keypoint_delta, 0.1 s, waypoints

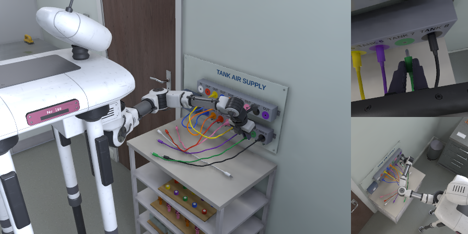R 330 773 1260, 39 85 35, 67 0 -74, 13. Base. Camera 924, 0 47 88, 100 0 0

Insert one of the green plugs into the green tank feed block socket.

R502501502510499491494499509 B500500500
